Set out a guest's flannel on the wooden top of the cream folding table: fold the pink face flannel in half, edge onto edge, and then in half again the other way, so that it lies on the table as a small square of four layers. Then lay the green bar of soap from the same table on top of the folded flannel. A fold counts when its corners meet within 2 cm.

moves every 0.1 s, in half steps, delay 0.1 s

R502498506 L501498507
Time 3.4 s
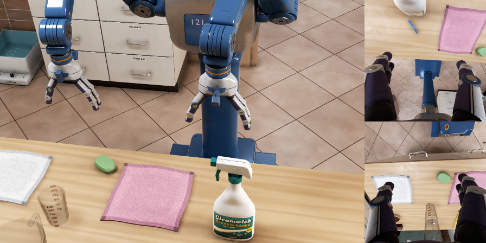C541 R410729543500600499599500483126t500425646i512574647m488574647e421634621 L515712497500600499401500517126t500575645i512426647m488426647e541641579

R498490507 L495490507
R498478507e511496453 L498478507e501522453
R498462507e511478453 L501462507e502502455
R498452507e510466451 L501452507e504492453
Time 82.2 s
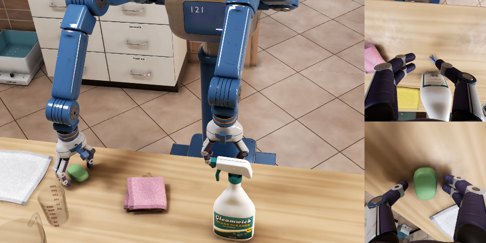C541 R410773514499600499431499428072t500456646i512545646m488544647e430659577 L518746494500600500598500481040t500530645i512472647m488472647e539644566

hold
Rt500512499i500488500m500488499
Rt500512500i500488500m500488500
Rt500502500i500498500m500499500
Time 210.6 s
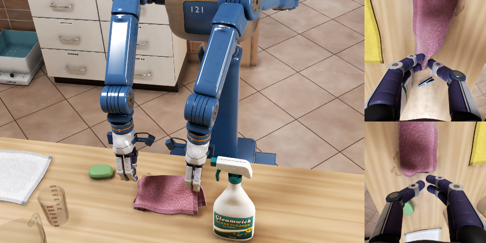C541 R454754493505599484481486403002t500491645i512509647m488511647e460650574 L497755484489599489519512597006t500512645i512492647m488486646e533658561

Rm500495500 L499498508
Rt500501500i500499500m500499500 L500496510
Rt500505498i500496499m500497499
Rt500507497i500494498m500495498
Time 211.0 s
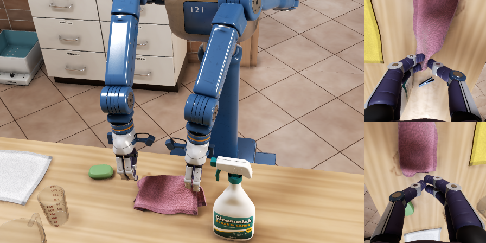C541 R454754493505599484481486403000t500494646i512506647m488506647e460650574 L497754483489599489519512597006t500512645i512492647m488486646e533658561

Rt500509496i500492497m500493497
Rt500506497i500495498m500496498
Rt500501500i500499500m500499500
Ri500499499
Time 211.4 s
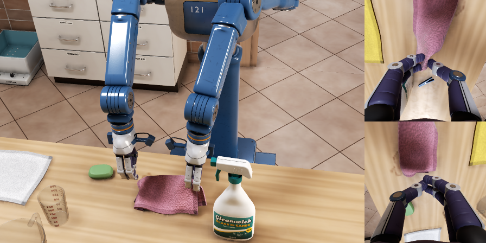C541 R454754493505599484481486403000t500496645i512504646m488505646e460650574 L497754484489599489519512597006t500512645i512492647m488486646e533658561

R502496506t500501499
Rt500501499i500498499
Rt500502499
Ri500497499m500498499
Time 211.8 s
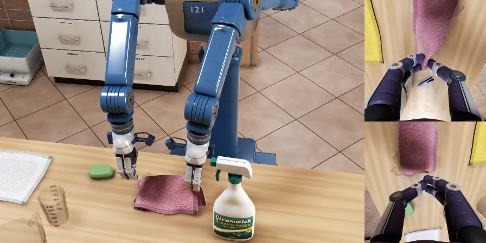C541 R454754493505599484481486403000t500495645i512504646m488505646e460650574 L497754484489599489519512597006t500512645i512492647m488486646e533658561

Rt500503499
Rt500502499i500498499
hold
hold
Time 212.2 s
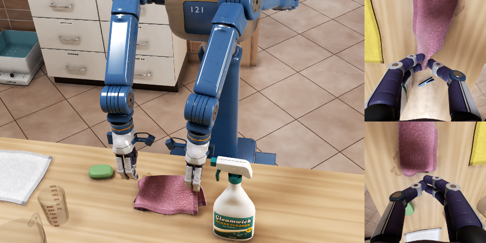C541 R454754493505599484481486403000t500495645i512504646m488505646e460650574 L497754484489599489519512597006t500512645i512492647m488486646e533658561

hold
hold
hold
hold
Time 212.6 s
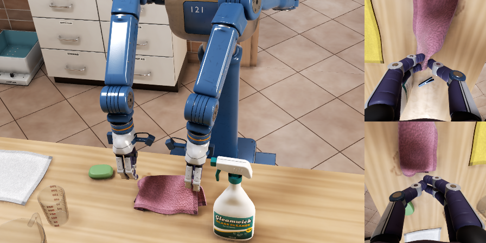C541 R454754493505599484481486403000t500495645i512504646m488505646e460650574 L497754484489599489519512597006t500512645i512492647m488486646e533658561

hold
hold
hold
hold
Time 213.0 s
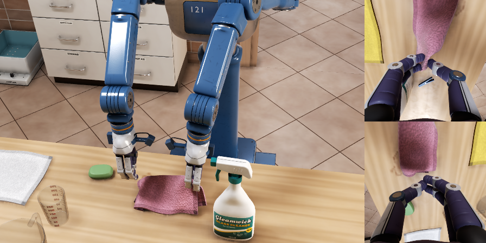C541 R454754493505599484481486403000t500495645i512504646m488505646e460650574 L497754484489599489519512597006t500512645i512492647m488486646e533658561

hold
hold
hold
hold
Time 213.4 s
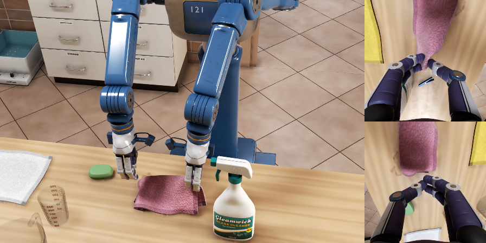C541 R454754493505599484481486403000t500495645i512504646m488505646e460650574 L497754484489599489519512597006t500512645i512492647m488486646e533658561

hold
hold
hold
hold
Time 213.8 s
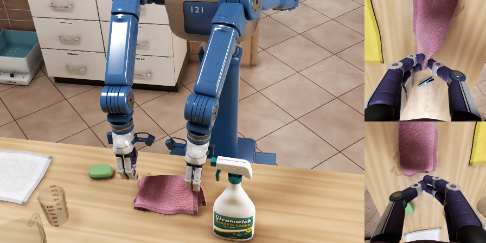C541 R454754493505599484481486403000t500495645i512504646m488505646e460650574 L497754484489599489519512597006t500512645i512492647m488486646e533658561

hold
hold
hold
R510496513
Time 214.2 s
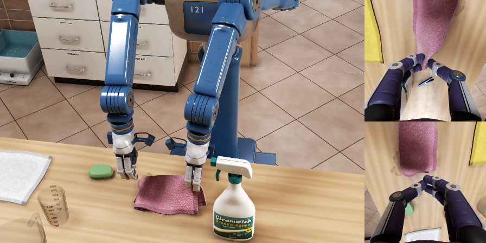C541 R454754493505599484481486403000t500495645i512504646m488505646e460650574 L497754484489599489519512597006t500512645i512492647m488486646e533658561

R516494520500502497500t500497500i500503500m500504500
R521496524501506494500t500487501i500512501m500512501 L500498510
R522500521500508490500t500484500i500514500m500514500
R521504519502510486500t500485500i500515500m500514500
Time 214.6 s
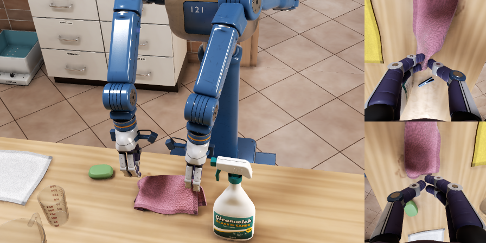C541 R457754496507599484478486403004t500489646i512509647m488510647e462648575 L498755484489599490519512597006t500512645i512492647m488486646e533658561

R518506519502510486500t500491500m500509500
R519510521502512486500
R521508519502512486500
R521508519503512485500
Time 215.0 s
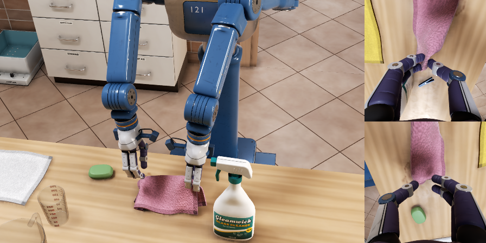C541 R461756499515598485469490406027t500478646i512521646m488521646e461647576 L497755483489599490519512597006t500512645i512492647m488486646e533658561

R521508519503512485500
R519508521502512483500
R518508519500512484500
R519510518502510486500
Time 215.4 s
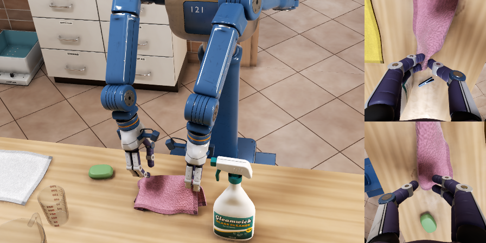C541 R464758502524596485460495408027t500477646i512522646m488521647e461647576 L498755483489599489519512597006t500512645i512492647m488486646e533658561

R521514517501508489500
R519520511501506492500
R517526505
R514528502
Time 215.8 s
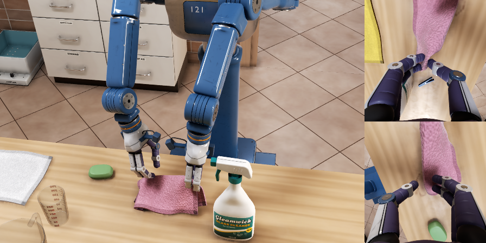C541 R468762503529594484454499411027t500477646i512522646m488522647e460648576 L498754484489599489519512597006t500512645i512492647m488486646e533658561

R513528500
R513526500499500498500
R511524501
R510514503
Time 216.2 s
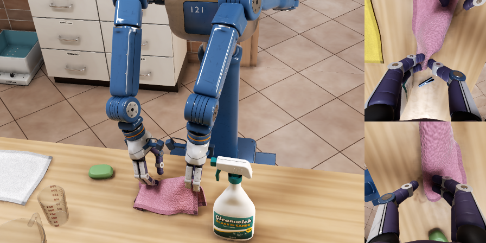C541 R470768502530594484454499411027t500477646i512522646m488521647e461653573 L497755483489599489519513597006t500512645i512492647m488486646e533658561

hold
hold
Rm500501500
hold
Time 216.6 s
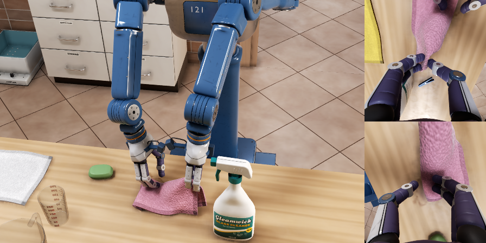C541 R470769502530594484454499411027t500477646i512522646m488521646e461654572 L497755484489599489519512597006t500512645i512492647m488486646e533658561

R502496506t500494500i500506500m500507500
R502488506500498500500t500491500i500509500m500512500
R502478503500498503500m500513500
R501480502498496507500
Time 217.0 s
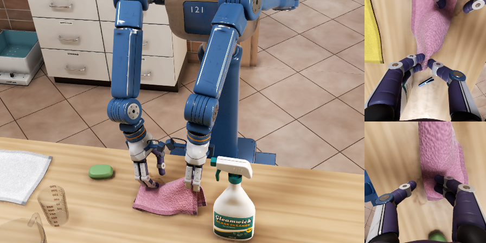C541 R470768502529594484455499411040t500471646i512527646m488528646e461654573 L497755483489599489519512597006t500512645i512492647m488486646e533658561

R501488502497494510500i500502500m500501500
R501494502497492510500
R500496500497494510500m500496500
R500498500497494510500
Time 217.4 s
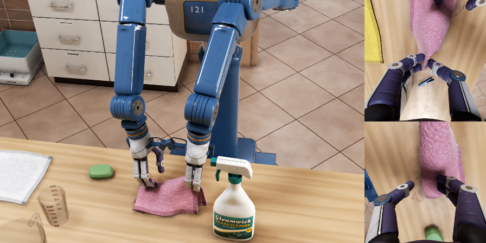C541 R470766501524596484459495409046t500468646i512530646m488532646e464652573 L498754484489599489519512597006t500512645i512492647m488486646e533658561

R501498502497492510500
R501498502496492511500
R501498502496494511500
R502500503497494510500
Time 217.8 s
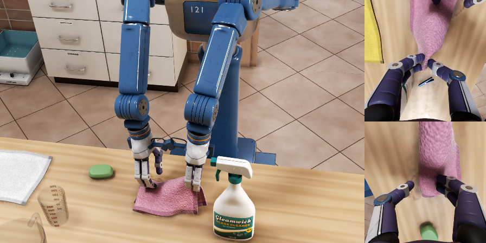C541 R469766500517597483464490407045t500468646i512530646m488531646e466652574 L497755484489599489519512597006t500512645i512492647m488486646e533658561

R502500503497492510500
R500502503497492510500
R500504503496494508500
R502510503497496505500
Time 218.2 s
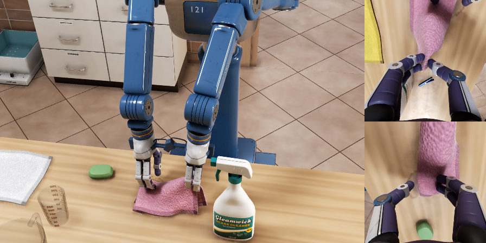C541 R468767500510598482469486406045t500468646i512530646m488530646e469652574 L498755484489599489519512597006t500512645i512492647m488486646e533658561

R504518505500498503500
R504524505
R502522506
R502514506
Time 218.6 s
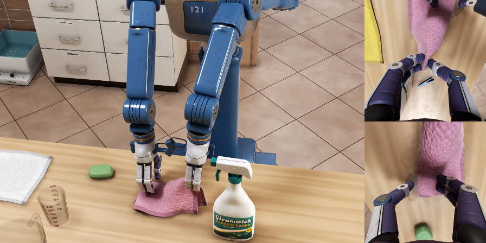C541 R468771499508598482470485406045t500468646i512530646m488530646e469655572 L498755484489599489519512597006t500512645i512492647m488486646e533658561

hold
Rm500501501
hold
Rm500501501
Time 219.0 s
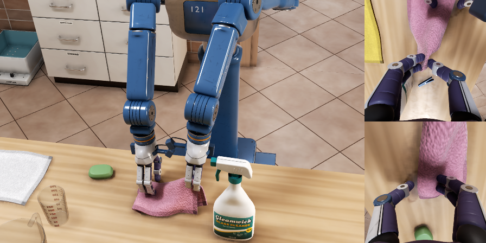C541 R468772499508598481470484406045t500468646i512530646m488530646e469656572 L498755484489599489519513597006t500512645i512492647m488486646e533658561

Rt500506500i500495500m500496501
hold
R503500508m500496500
Rt500506500i500495500m500495500
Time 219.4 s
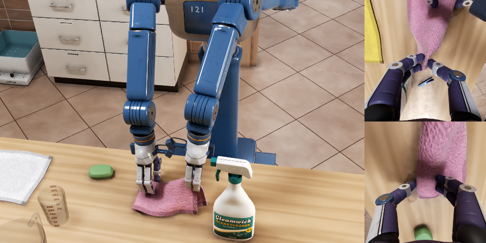C541 R468772499508598481470484406038t500473646i512527646m488528647e469656572 L498755484489599489519512597006t500512645i512492647m488486646e533658561

Rt500506500i500495500m500495500
R506500508t500506500m500495500
Rt500506500i500495500m500495500
Rt500506500i500495500m500495500
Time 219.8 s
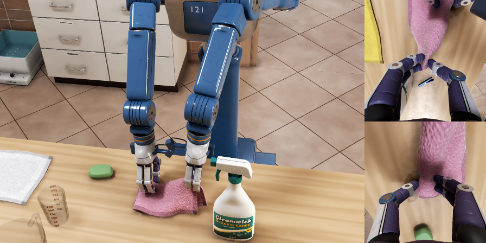C541 R468772499508598481470484406029t500479646i512524647m488526647e469655572 L497755484489599489519512597006t500512645i512492647m488486646e533658561

R503500508t500506500i500495500m500495500
Rt500507499i500495500m500499500
Rt500507499i500494500
Rt500507499i500494500
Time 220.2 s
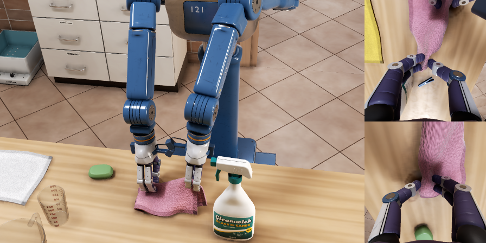C541 R468771499508598481470484406022t500484646i512520647m488525647e469655572 L498755484489599489519512597006t500512645i512492647m488486646e533658561

Rt500507500i500494500
Rt500502499i500493499
R502500506i500493499
Ri500492499
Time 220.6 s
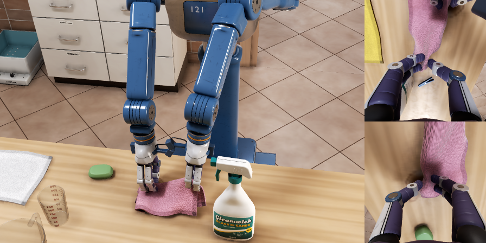C541 R468771500508598481470484406018t500486647i512517648m488525647e469655572 L498755484489599489519512597006t500512645i512492647m488486646e533658561

hold
Ri500493499m500501500
Rt500505498i500495498m500498499
R503500508t500510496i500492496m500494498
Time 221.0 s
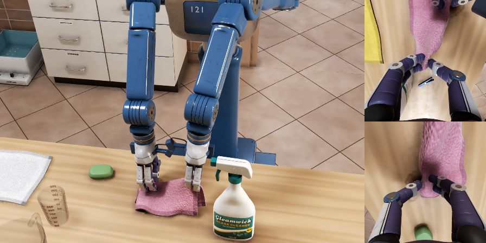C541 R468771499508598481470484406016t500486646i512514648m488523646e469655572 L498755484489599489519512597006t500512645i512492647m488486646e533658561

Rt500515494i500488495m500490498
Rt500514494m500491498
hold
Rm500492498
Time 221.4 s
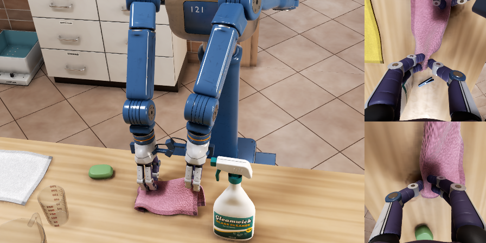C541 R468771500508598481470485406009t500490644i512512646m488520645e469655572 L497755484489599489519512597006t500512645i512492647m488486646e533658561

Ri500490496
hold
hold
hold
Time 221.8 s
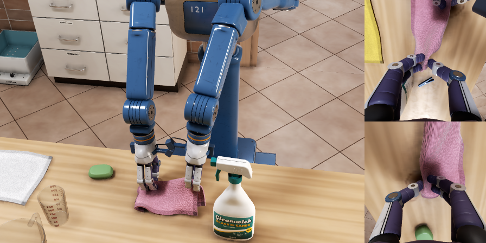C541 R468771500508598481470485406008t500490644i512512646m488520645e469655572 L498755484489599489519512597006t500512645i512492647m488486646e533658561

R505496506
R505494506
R504492505
R504490505
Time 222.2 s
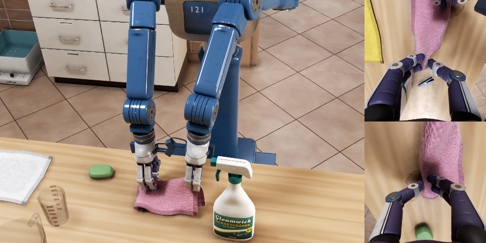C541 R468771500508598481470485406008t500491644i512512646m488520645e469655572 L498755484489599489519512597006t500512645i512492647m488486646e533658561

R504488505499498498500
R502488503 L499496508501502504500
R497478500499496496500 L499494508
R492466493498494491500i500490496 L501492507501502507500
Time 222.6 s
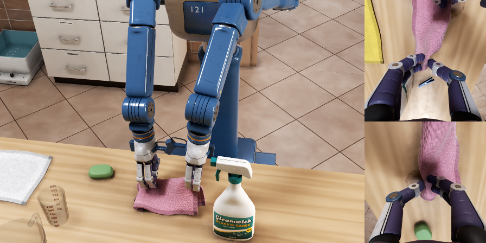C541 R467769499509598481471484406005t500493643i512511646m488519645e469654573 L497754483488599490519513597006t500512645i512492647m488486646e533658561

R490458487498492488500t500509496 L501490507502502509500
R488454484500492490500m500493498 L499488506503502510500
R489450480499492493500 L500484503502502509500
R490446475499492496500i500489496 L501480502502502509500
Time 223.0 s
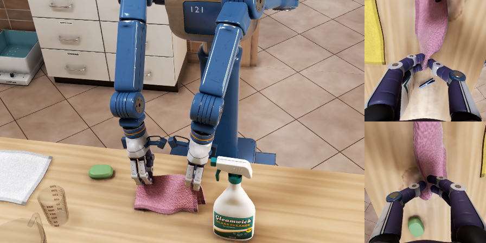C541 R465761496516597481474486404004t500493643i512511646m488518645e464651574 L497752483482598491519512597006t500512645i512492647m488486646e535657560

R491442469499492498500 L502478499503502508500
R489442470499492498500 L502478499503502508500
R491450476499492498500t500510496 L502484503503500508500
R494462482499494498500 L503490508504500505500
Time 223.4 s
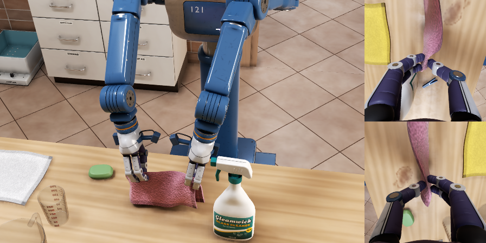C541 R462750489518597482479486403004t500493643i512511646m488517645e461651574 L497748480477597492519513597006t500512645i512492647m488486646e538657559

R497478492 L503496510
R501490502m500493498
Rt500510495i500488495
hold
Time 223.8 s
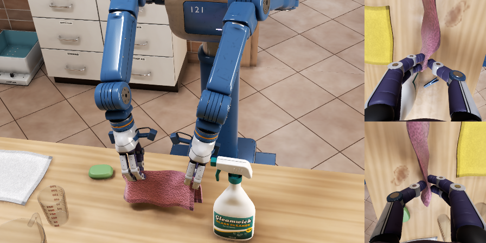C541 R461746486519597482481486403004t500493644i512511647m488517645e459651574 L497746479476597492519512597006t500512645i512492647m488486646e539657558

hold
hold
L505506519
hold
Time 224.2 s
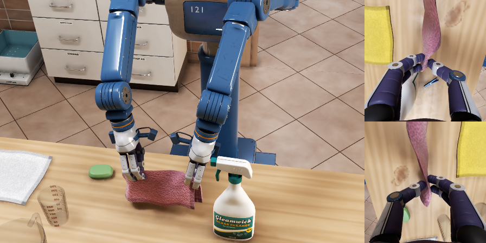C541 R461746486519597482481485403004t500493644i512511647m488517645e459651574 L497746479476597492519512597006t500512645i512492647m488486646e539657558

L503506520
hold
hold
hold
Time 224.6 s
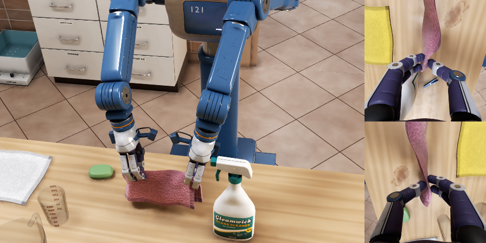C541 R461746486519597482481485403004t500493644i512511647m488517645e459651574 L497746479476597492519512597006t500512645i512492647m488486646e539657558

hold
hold
hold
hold
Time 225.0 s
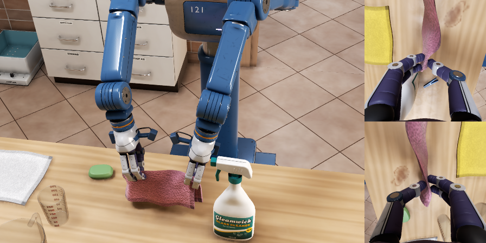C541 R461746486519597482481485403004t500493644i512511647m488517645e459651574 L497746479476597492519512597006t500512645i512492647m488486646e539657558

hold
hold
hold
hold
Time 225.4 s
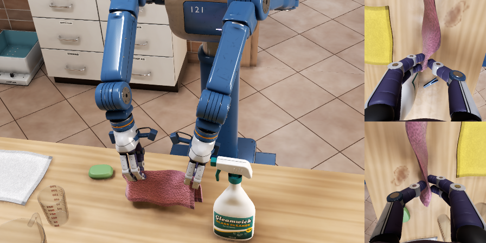C541 R461746486519597482481485403004t500493644i512511647m488517645e459651574 L497746479476597492519512597006t500512645i512492647m488486646e539657558

hold
hold
R501498504501500502500 L507506515502500499500
R498498504501500504500 L508506514502500496500
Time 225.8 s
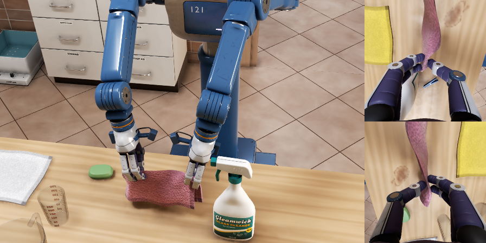C541 R461746486519597482481485403004t500493644i512511647m488517645e459651574 L497746479476597492519512597006t500512645i512492647m488486646e539657558

R497498505502500506500 L508506514502500493500
R498496507502500506500 L508506514503500490500
R498498507502500506500 L508508514
R496500508502500506500 L508510517502500493500
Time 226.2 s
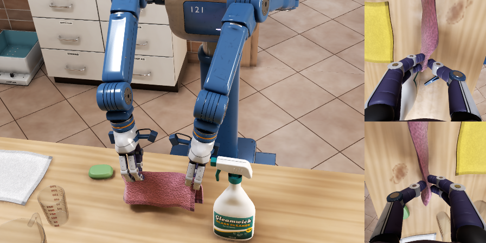C541 R460746485514597483481486403004t500493644i512511647m488517645e460652573 L498746478480598492519512597006t500512645i512492647m488486646e538658558

L509510521503500495500
hold
hold
L509512524
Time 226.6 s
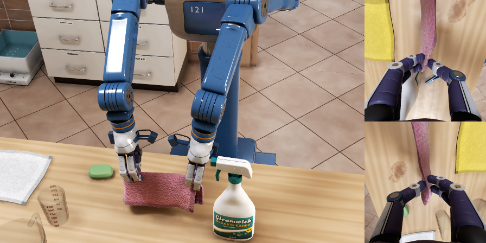C541 R459746485512598483481486403004t500493644i512511647m488517645e460653573 L498746477482598491519512597006t500512645i512492647m488486646e538659558

hold
hold
R502502509500500500500 L507514522
R498506497496500501500 L505518509500500500500
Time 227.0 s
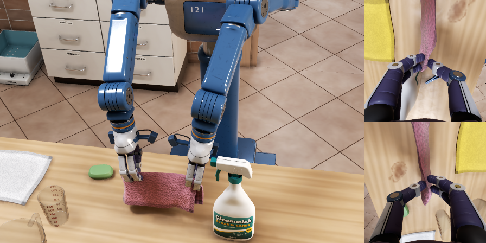C541 R459746485512598483481486403004t500493644i512511647m488517645e460653573 L498746477482598491519512597006t500512645i512492647m488486646e538659558

R492512483491500502500 L501524494494500499500
R491520476486500501500 L498530488488500502500
R491524476481498502500 L497536492486500501500
R497528490478498505500 L497534502482502504500
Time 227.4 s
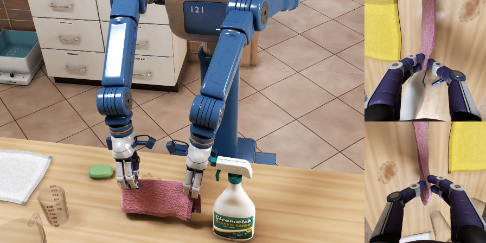C541 R457748479511596476481478404004t500494644i512511647m488518646e459656572 L496748471481597483519520596005t500511645i512492647m488486646e538663556

R501528504478500505500 L498532514479502506500
R509530524480500503500 L500530528482502509500
R511534537484500502500 L505534542485504510500
R512538544487498503500 L507534548487504510500
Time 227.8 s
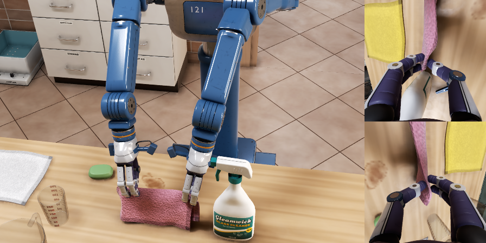C541 R457755479508592462482464408004t500494643i512512647m488518646e460654572 L495755471477593471518533593005t500511645i512491647m488486646e536660558

R512538544488498502500 L507532548490504510500
R513536548490500500500 L505534552493504511500
R513536551492500499500 L507534553493504511500
R512534554493498501500 L509532554493504511500
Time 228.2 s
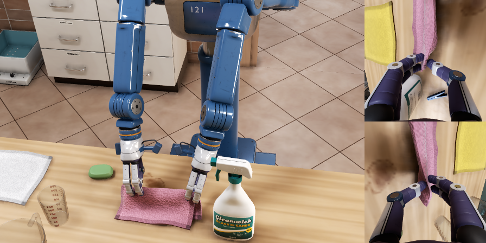C541 R459763487506589456482457411004t500494643i512512647m488518646e463651574 L497762479471589465518541590005t500511645i512491647m488486646e534655562

R511532555493498501500 L511528553493506511500
R509526554493498501500 L511522550495506509500
R511522553492500499500 L512518547495506509500
R510520551492500499500 L509516544496504511500
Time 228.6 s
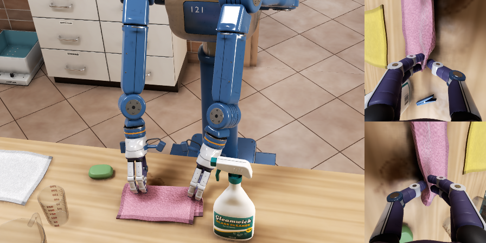C541 R460768494506588452484454413004t500494643i512512647m488518646e466651574 L498768486465586463518546587005t500511645i512491647m488486646e533654563

R509520549492500499500 L508514545494504512500
R508516542493498501500 L507512541496504511500
R505512532
L502502516500502503500
